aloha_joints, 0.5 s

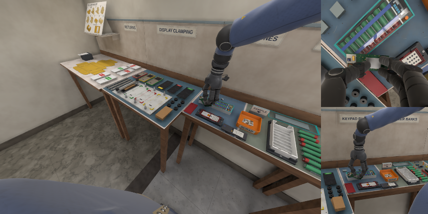R joints 132 5 -129 99 -49 35 -36, 743 84 63, 1 0 -100, -78 -63 -1, 18, tips 0 -21 176, 15 20 177, -15 19 178. Torso joints 447. Camera 127 43 471, 64 41 -65, 53 -85 0
[2.300, 0.081, -2.253, 1.731, -0.857, 0.614, -0.626, 0.12, 0.000, -0.021, 0.176, 0.015, 0.020, 0.177, -0.015, 0.019, 0.178, 0.447]

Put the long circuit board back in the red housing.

[2.372, 0.199, -2.238, 1.987, -0.832, 0.537, -1.128, 0.02, 0.000, -0.015, 0.174, 0.015, 0.015, 0.176, -0.015, 0.014, 0.176, 0.446]
